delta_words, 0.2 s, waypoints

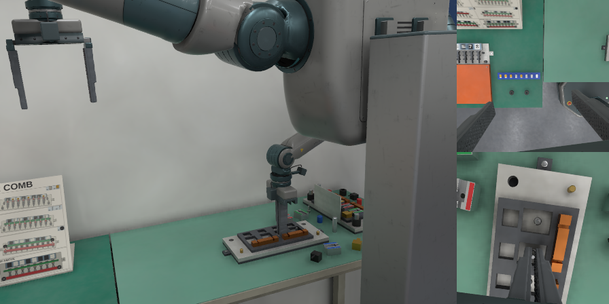R 149 571 1139, 0 100 0, 34 0 -94, 6. L -373 73 822, 0 100 0, 88 0 48, 128. Base. Camera 608, -1 25 97, 100 5 0

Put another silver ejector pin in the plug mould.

R right 0 ccw 1 open 7 L right 0 tipaway 0 B500501500
